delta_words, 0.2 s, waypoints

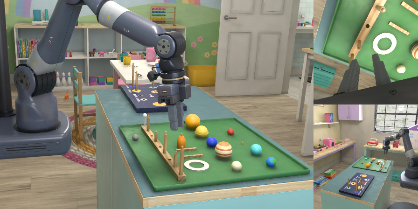R 69 378 1073, 13 99 -7, 49 0 87, 26. Base. Camera 523, 1 29 96, 100 -3 0

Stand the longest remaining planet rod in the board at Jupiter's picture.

R right 11 down 10 near 61 cw 5 B500500500
